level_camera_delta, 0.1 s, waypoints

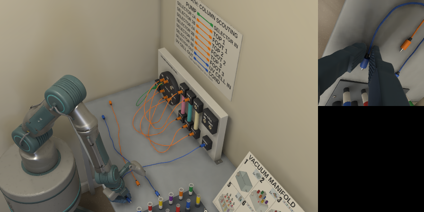R -139 1428 940, 25 94 23, 68 -33 65, 11. Base. Camera 1451, 0 69 73, 100 0 0

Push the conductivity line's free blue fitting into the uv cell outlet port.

R522470514496490499495 B500501500
